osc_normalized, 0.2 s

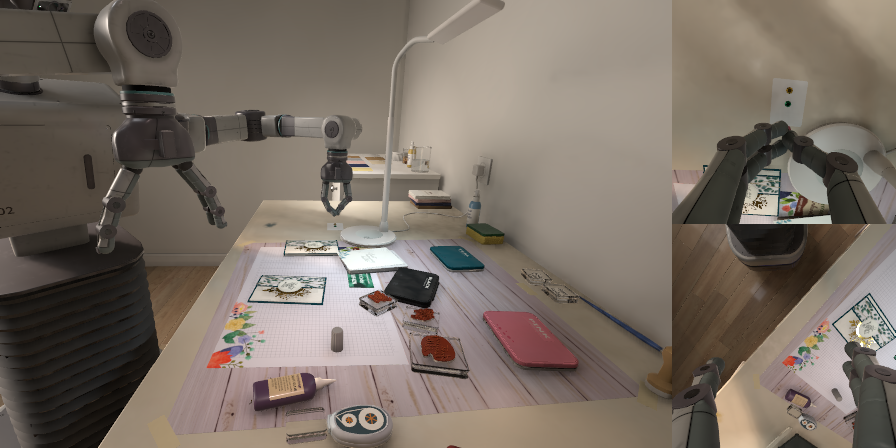R 560 78 176, 0 0 -100, 0 100 0, 126, tips 0 -75 146, 12 74 147, -12 74 147. L 390 615 61, -2 -1 -100, 69 73 -2, 0, tips 0 6 145, 12 -4 147, -12 -3 146. Camera 1021 -83 328, -63 71 -31, 74 67 2

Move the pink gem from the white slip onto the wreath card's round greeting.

[0.000, 0.000, 0.000, 0.000, 0.000, 0.000, -1.00, 0.000, 0.000, 0.000, 0.000, 0.000, 0.000, 0.000, 0.000, 0.000, 0.056, -0.102, 0.089, -0.001, 0.001, 0.028, 1.00, 0.000, 0.000, 0.000, 0.000, 0.000, 0.000, 0.000, 0.000, 0.000]
